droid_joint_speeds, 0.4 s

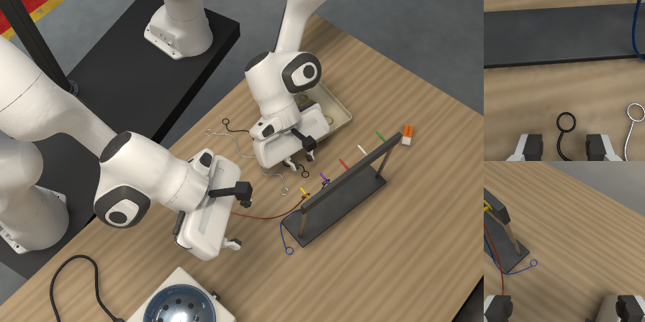R joints 128 15 -116 150 -25 -18 -157, 584 -188 263, 77 14 -62, 31 -94 16, 80. L joints 132 -65 -113 129 -143 37 -90, 588 97 39, 65 -33 -68, -45 -89 0, 33. Camera 782 -449 1162, -26 37 -89, 86 51 -4

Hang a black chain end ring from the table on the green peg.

[0.76, -0.08, -0.93, 0.04, -0.24, 0.14, 0.46, 0.00, 0.06, -0.06, -0.05, -0.07, -0.05, 0.00, -0.01, 0.59]
